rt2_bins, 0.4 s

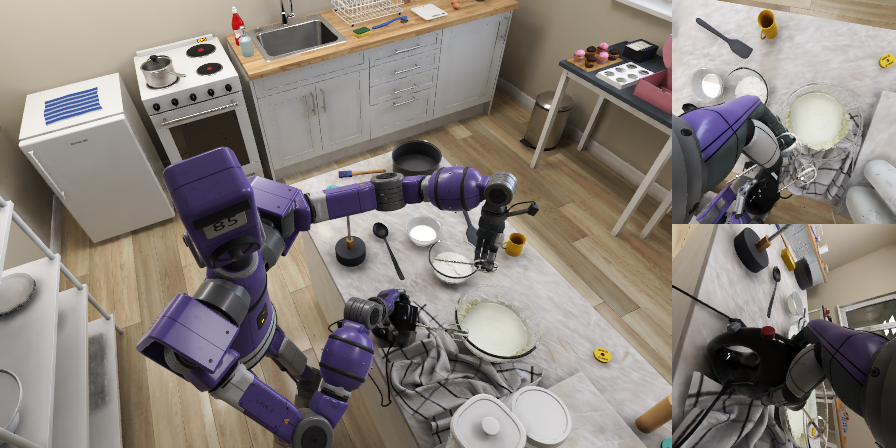R 369 170 143, 50 9 -86, -19 98 -1, 76, tips 21 2 125, 20 94 127, 2 92 125, -13 93 122. L 570 314 284, 4 -74 -67, 3 -67 75, 12, tips 15 -30 123, 22 -54 124, 4 -60 123, -12 -57 121. Base. Camera 494 -435 1209, -29 61 -73, 93 36 -7

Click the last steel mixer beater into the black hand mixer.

0 128 128 128 128 128 128 92 127 128 128 128 128 128 128 128 128 128 126 128 144 77 71 108 140 141 255 128 128 128 128 128 128 128 128 128 128 128 128 128 128 128
